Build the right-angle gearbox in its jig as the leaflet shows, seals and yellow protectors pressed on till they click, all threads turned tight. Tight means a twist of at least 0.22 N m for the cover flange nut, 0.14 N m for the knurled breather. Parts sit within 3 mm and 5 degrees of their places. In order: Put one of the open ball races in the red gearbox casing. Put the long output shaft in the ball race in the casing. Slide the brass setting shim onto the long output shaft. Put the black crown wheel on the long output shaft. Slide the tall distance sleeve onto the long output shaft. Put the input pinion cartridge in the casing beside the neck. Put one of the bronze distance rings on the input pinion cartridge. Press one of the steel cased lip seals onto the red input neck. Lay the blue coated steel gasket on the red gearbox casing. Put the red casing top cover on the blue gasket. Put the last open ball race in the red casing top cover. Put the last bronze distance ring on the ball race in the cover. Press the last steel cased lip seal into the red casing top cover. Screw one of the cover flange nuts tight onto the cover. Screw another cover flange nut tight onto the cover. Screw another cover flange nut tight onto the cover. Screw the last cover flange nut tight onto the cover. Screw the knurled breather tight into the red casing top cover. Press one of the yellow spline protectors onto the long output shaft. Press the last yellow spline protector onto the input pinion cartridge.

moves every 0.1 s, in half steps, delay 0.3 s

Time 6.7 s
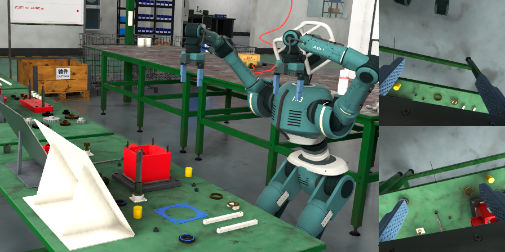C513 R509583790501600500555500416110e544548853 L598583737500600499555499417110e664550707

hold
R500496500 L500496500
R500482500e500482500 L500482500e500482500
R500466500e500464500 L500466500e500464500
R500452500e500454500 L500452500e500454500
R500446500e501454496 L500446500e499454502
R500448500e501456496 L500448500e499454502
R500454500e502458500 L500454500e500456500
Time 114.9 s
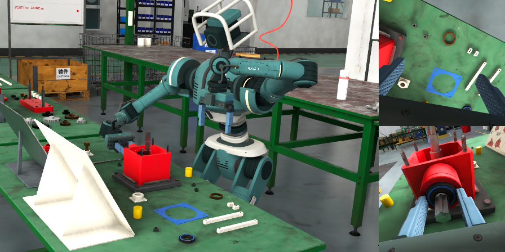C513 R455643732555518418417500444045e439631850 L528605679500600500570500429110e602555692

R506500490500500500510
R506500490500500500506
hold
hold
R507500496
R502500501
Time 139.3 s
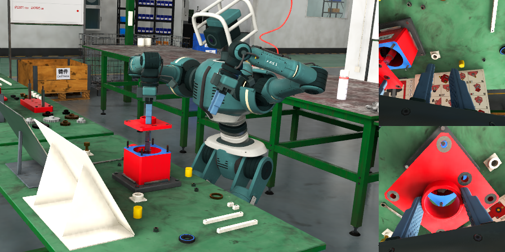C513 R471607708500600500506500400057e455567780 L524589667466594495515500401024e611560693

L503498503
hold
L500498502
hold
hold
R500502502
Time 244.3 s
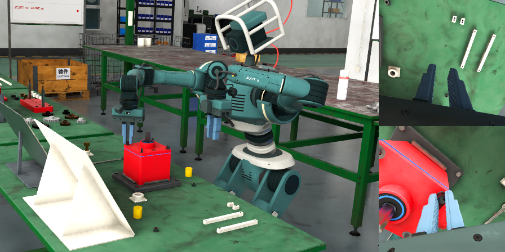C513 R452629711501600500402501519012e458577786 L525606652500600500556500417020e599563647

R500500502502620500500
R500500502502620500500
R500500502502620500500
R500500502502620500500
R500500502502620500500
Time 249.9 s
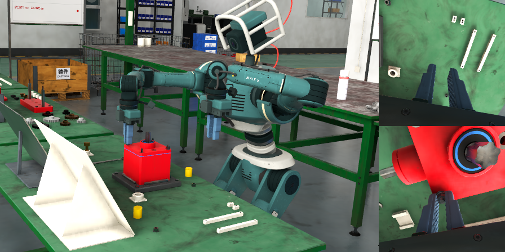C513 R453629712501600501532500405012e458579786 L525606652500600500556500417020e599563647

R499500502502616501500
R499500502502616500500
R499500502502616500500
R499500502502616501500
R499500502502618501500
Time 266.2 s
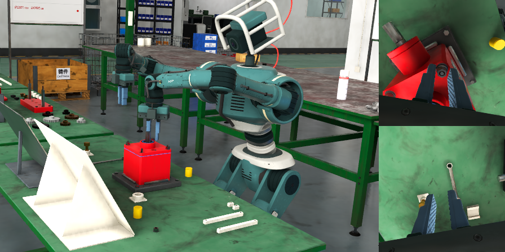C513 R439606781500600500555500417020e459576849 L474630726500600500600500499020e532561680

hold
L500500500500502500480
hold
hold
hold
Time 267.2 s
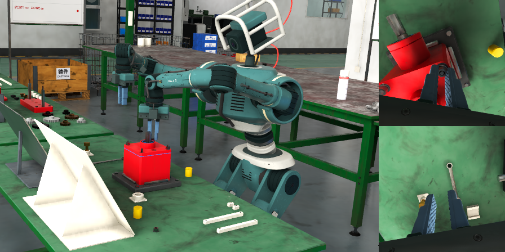C513 R439606781500600500555500417020e459576849 L474630726500600500598500482012e532562679

L500500500502620500500
L500500500500620500500
L500500500500620500500e499512496
L502500500500620500500
L502500500500620500500
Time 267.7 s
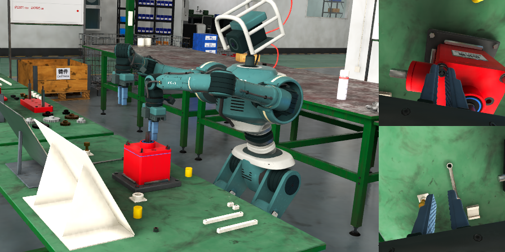C513 R439606781500600500555500417020e459576849 L474630726500600500540500408012e532565678

L501500498500620500500e499512496
L501500498500620500500
L501500498500620498500e500510498
L501500498500620498500
L500500498500620500500e500510498
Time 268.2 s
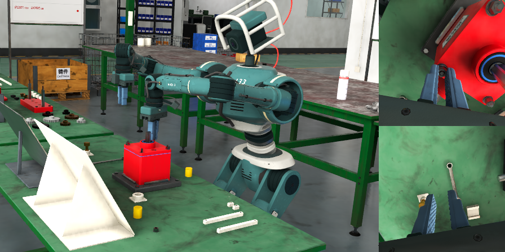C513 R439606781500600500555499417020e459576849 L474630726499600500429500429012e531570677

L500500498500618500500
L499500496500620500500e498506500
L499500496500620500500
L499500496500620500500
L499500496500620500500e498504500
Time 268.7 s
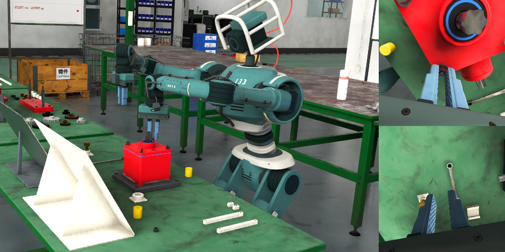C513 R439606781500600500555500417020e459576849 L474630726500600500405500530012e531573676

L500500498500620500500
L498500499500620500500
L498500499500620500500e500504500
L498500499500620500500
L498500499500594500500
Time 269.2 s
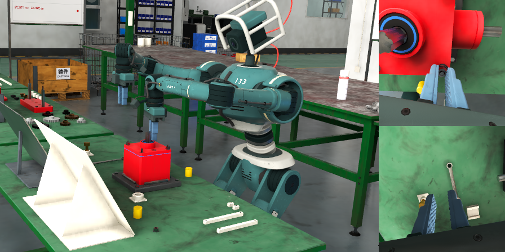C513 R439606781500600500555500417020e459576849 L474630726500600500483500599012e531575676

L498500499500546500500
hold
hold
L498500499500500502510
L498500499500500502508
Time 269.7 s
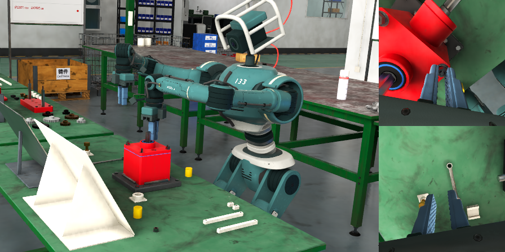C513 R439606781500600500555500417020e459576849 L474630726501600500545500589012e530576676

hold
hold
L500500502500492498500
L500500502500450498500
L500500500500406500500e502490500
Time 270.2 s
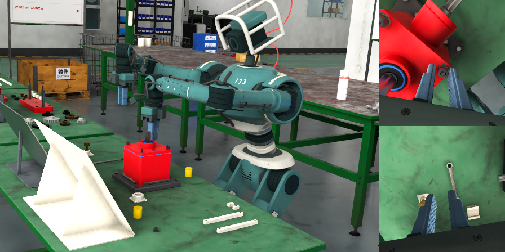C513 R439606781500600500555500417020e459576849 L474630726500600500546500589020e531576676

L500500500498386500500
L500500500498380500500
L500500502500380500500e502492500
L500500500500380500500
L500500498500380500500
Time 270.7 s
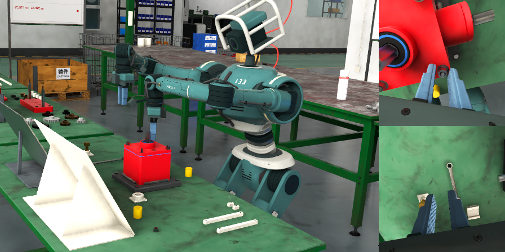C513 R439606781500600500555500417020e459576849 L474630726500600500482500598020e531575676

L500500500500380500500e502492500
L500500500500380500500
L500500500500380500500e500486502
L500500500500380500500
L500500500500380500500
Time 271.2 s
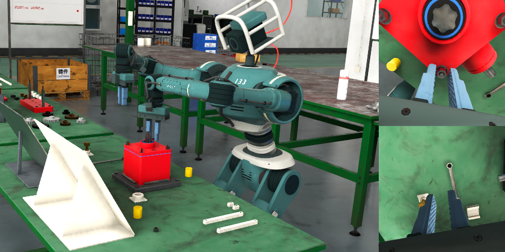C513 R439606781500600500555500417020e459576849 L474630726500600500402500518020e531572676

L500500500500380500500e499490504
L500500500500380498500
L500498500500380500500
L500500500500380500500e501484504
L500500500500380500500
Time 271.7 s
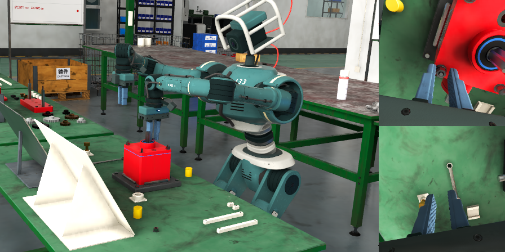C513 R439606781500600500555500417020e459576849 L474630726500600500439500421020e531570677

L500500500500380500500
L500500500500380500500e501486504
L500500500500380500500
L500500500500380500500
L500500500500380500500e501482506
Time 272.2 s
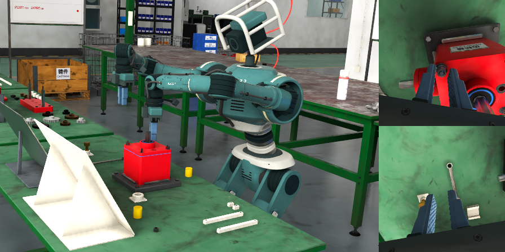C513 R439606781500600500555500417020e459576849 L474630726500600500542500409020e532566678

L500500500500380500500
L500498500500388500500
L502500500500428500500
L500500500500472500500
hold
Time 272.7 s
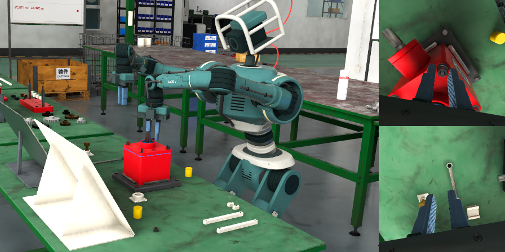C513 R439606781500600500555500417020e459576849 L474630726500600500600500493020e532562679

hold
L500500500500502500480
hold
L500500500500500500500
hold
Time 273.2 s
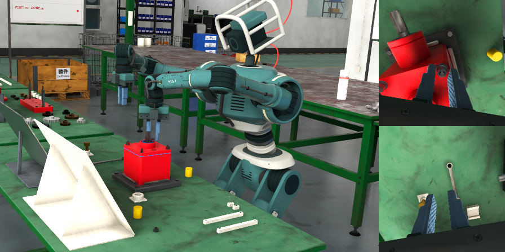C513 R439606781500600500555500417020e459576849 L474630726500600500600500505018e532562679

L500500500500508500500
L500500500500548500500e500500500
L500500500500592500500
L500500500500614500500
L500500500500620500500e499516494
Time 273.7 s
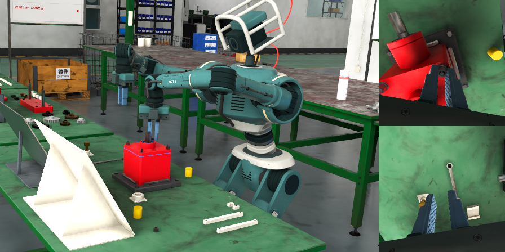C513 R439606781500600500555500417020e459576849 L474630726500600500600500491012e532562679

L500500500500620500500
L500500500502620500500
L500500500502620500500e499514496
L500500500500620500500
L500500500500620500500
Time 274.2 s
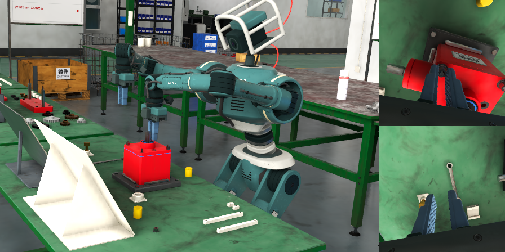C513 R439606781500600500555499417020e459576849 L474630726500600500541500409012e531567678

L500500498500620500500e499514496
L500500498500620500500
L500500498500620500500e500508498
L500500498500620500500
L500500498500620500500e498506500
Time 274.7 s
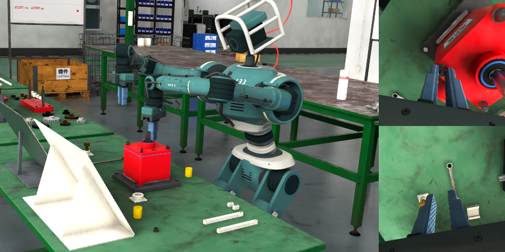C513 R439606781500600500555499417020e459576849 L474630726500600500438500422012e531570677

L500500498500622500500
L500500498500620500500
L500500498500620500500e498506500
L500500498500620500500
L500500498500620500500
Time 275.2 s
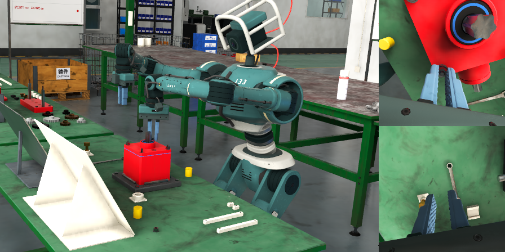C513 R439606781500600500555500417020e459576849 L474630726500600500402500519012e531573677

L500500498500620500500e498506500
L500500498500620500500
L500500498500620500500e500500500
L498500499500620500500
L498500499500612500500
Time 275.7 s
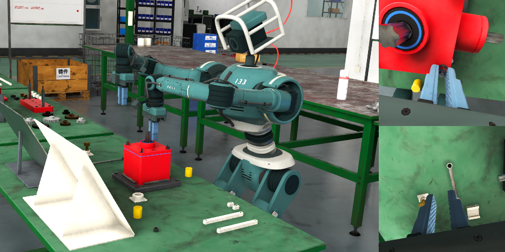C513 R439606781500600500555499417020e459576849 L474630726500600500472500596012e531575676

L498500499500572500500
L498500499500528500500
hold
hold
L498500499500498500510
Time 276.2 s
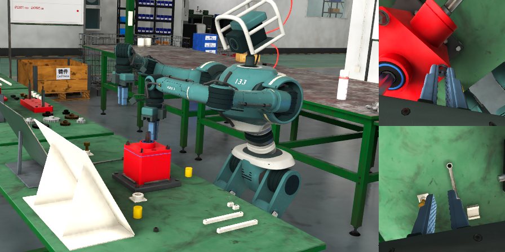C513 R439606781500600500555500417020e459576849 L474630726500600500546500589012e530576676

L498500499500498500508
hold
hold
L500500502500492500500
L500500502500452500500e502490500
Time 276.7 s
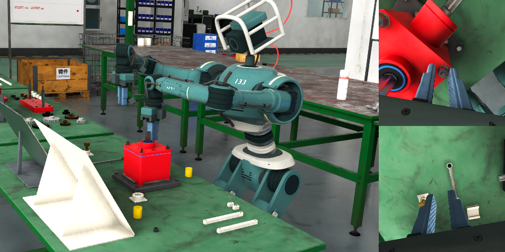C513 R439606781500600500555500417020e459576849 L474630726500600500545500589020e530576676

L502500501500408500500
L502500500500384500500
L500500500500380500500
L498500500498380500500e500490502
L500500500498380500500
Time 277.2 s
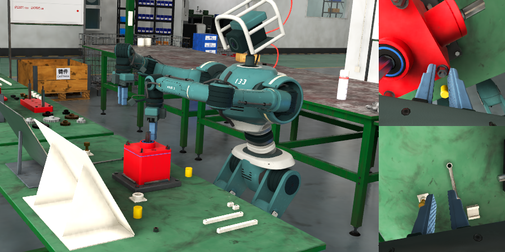C513 R439606781500600500555500417020e459576849 L474630726500600500492500600020e531575676

L500500500500380500500
L500500500500380500500e504488499
L500500500500380500500
L500498500500382500500
L500500500500380500500
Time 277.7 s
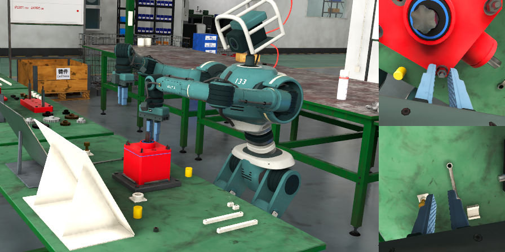C513 R439606781500600500555500417020e459576849 L474630726500600500408500538020e531573676

L500500500500380500500e500488502
L500500500500380500500
L500500500500380500500e502486501
L500500500500380500500
L500500500500378500500
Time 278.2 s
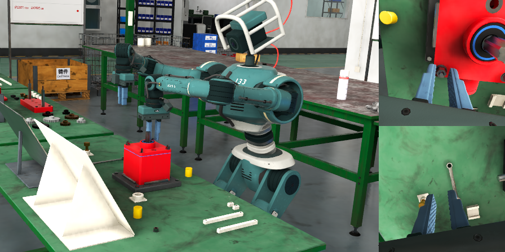C513 R439606781500600500555500417020e459576849 L474630726500600500423500436020e531570677

L500500500500380500500e501486504
L500500500500380500500
L500500500500380500500
L500500500500380500500e501484504
L500500500500380500500
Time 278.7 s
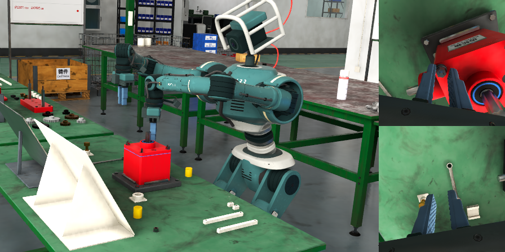C513 R439606781500600500555500417020e459576849 L474630726500600500521500402020e531567678

L500498500500380500500e503480505
L500500498500380500500
L500500500500388500500
L500500500500428500500
L500500500500472500500
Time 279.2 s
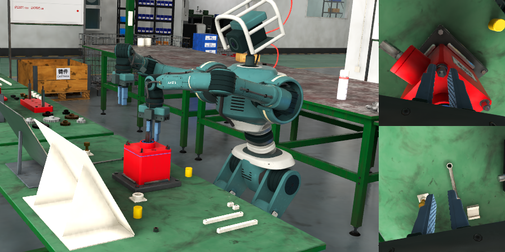C513 R439606781500600500555500417020e459576849 L474630726500600500596500474020e532563679

hold
hold
L500500500500502500480
hold
hold
hold
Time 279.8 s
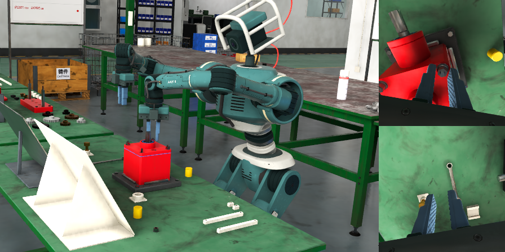C513 R439606781500600500555500417020e459576849 L474630726500600500600500506020e532562679

L500500500500508500500
L500500500500548502500e500500498
L500500500500592500500
L500500500500614500500
L500500500500620500500e501516494
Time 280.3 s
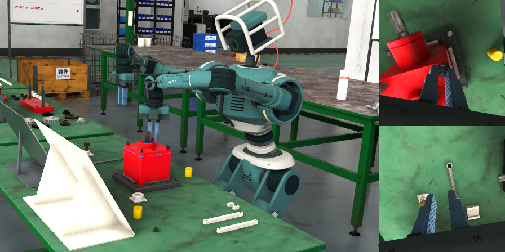C513 R439606781500600500555500417020e459576849 L474630726500600500600500499012e532562679

L500500500502620500500
L500500500502620500500e499512496
L500500500502620500500
L502500500500620500500
L502500500500620500500e499514496
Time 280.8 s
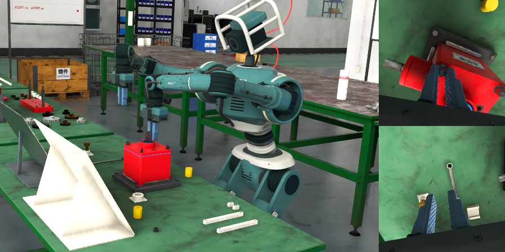C513 R439606781500600500555499417020e459576849 L474630726500600500550500414012e531566678

L501500498500620500500
L501500498500620500500e500508498
L501500498500620500500
L501500498500620500500
L501500498500620500500e500508498
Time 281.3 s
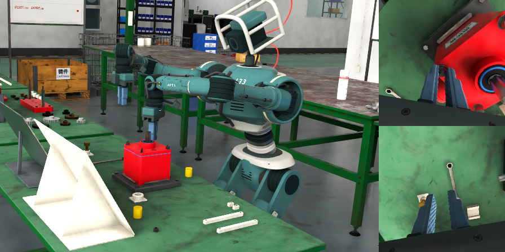C513 R439606781500600500555499417020e459576849 L474630726500600500446500416012e531570677

L501500498500620500500
L499500496500620500500
L499500496500622500500e498506500
L499500496500620500500
L499500496500620500500
